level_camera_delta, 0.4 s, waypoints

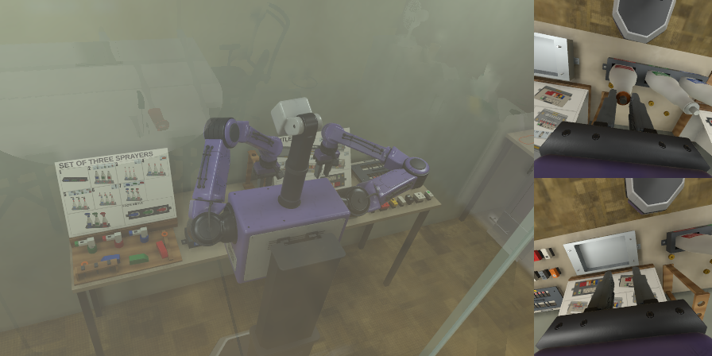R 365 1087 1323, 0 100 1, -93 0 -37, 34. L 125 1125 1249, 0 100 0, -93 0 -37, 25. Base. Camera 1361, 8 65 76, 99 -12 0

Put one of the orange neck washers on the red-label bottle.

R500500500 L500500500500500500508
